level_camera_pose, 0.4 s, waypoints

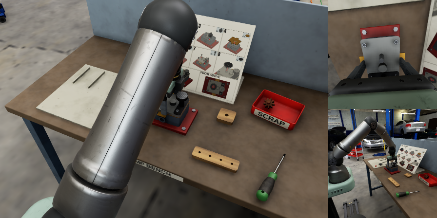R 14 666 708, 0 100 0, 43 0 90, 96. Camera 741, -1 70 71, 100 1 0
R504666427500600500543500590096

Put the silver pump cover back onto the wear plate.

R504667427500600500543500590110
